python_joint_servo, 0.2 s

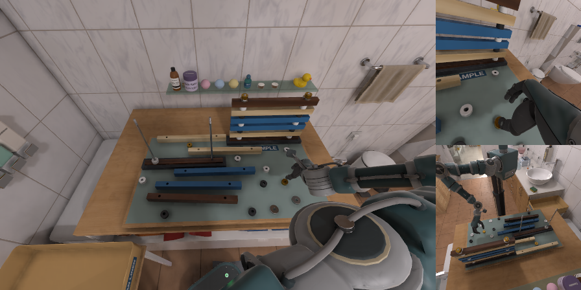R joints 60 111 -116 129 2 -53 154, 253 -491 926, 33 7 -94, 20 -98 0, 40, tips 15 19 124, 23 74 125, 6 74 125, -10 40 66, -22 39 59. Torso joints 802. Base. Head -32 50. Camera 115 -47 1520, 55 -34 -76, -53 -85 0
arm.servo_j([1.043, 1.942, -2.025, 2.253, 0.036, -0.930, 2.684])
arm.gripper.move(0.040)
arm.move_thumb(0.015, 0.019, 0.124)
arm.move_index(0.023, 0.074, 0.125)
arm.move_middle(0.006, 0.074, 0.125)
arm.move_ring(-0.010, 0.040, 0.066)
arm.move_little(-0.022, 0.039, 0.059)
torso.move(0.802)
base.move(0.000, 0.000, 0.000)
head.move(-0.559, 0.865)

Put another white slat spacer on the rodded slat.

arm.servo_j([1.023, 2.045, -2.043, 2.160, -0.014, -0.746, 2.689])
arm.move_index(0.023, 0.075, 0.125)
arm.move_ring(-0.010, 0.040, 0.065)
arm.move_little(-0.021, 0.039, 0.059)
